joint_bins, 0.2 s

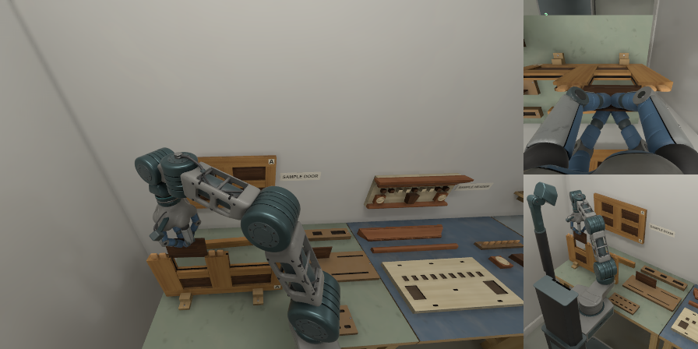R joints -6 -58 19 68 3 94 16, 401 379 328, 0 0 -100, 71 71 0, 7, tips 0 -12 155, 12 0 156, 0 14 156, -14 0 157. Torso joints 587. Base. Camera 30 159 782, 85 -5 -52, -5 -100 0

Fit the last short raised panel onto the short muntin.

141 121 143 120 68 126 183 0 128 128 128 128 128 128 128 128 128 128 128 128 127 128 128 128
